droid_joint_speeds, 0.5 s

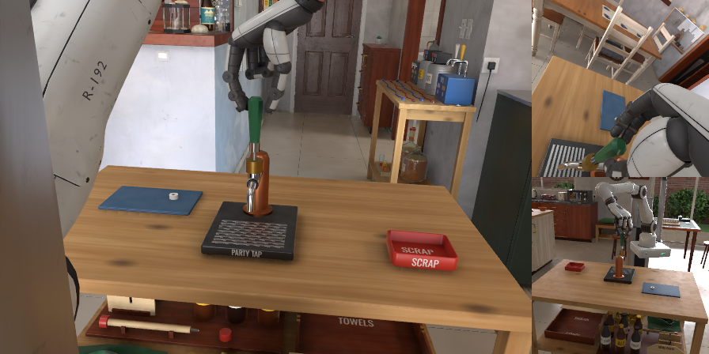R joints 50 29 64 1 110 -130, 539 -363 289, -2 1 -100, 72 70 -1, 34, tips 22 39 176, 33 94 178, 9 94 178, -14 57 93, -30 54 82. Torso joints 454. Camera -264 -118 443, 89 -30 -34, -31 -95 3

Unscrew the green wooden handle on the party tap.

[-0.07, -0.59, 0.81, 0.34, -1.37, 1.73, 0.75, 0.000, 0.000, 0.000, 0.000, 0.000, 0.000, 0.000, 0.000, 0.000, 0.000, -0.001, 0.002, -0.001, 0.002, 0.005, 0.000]
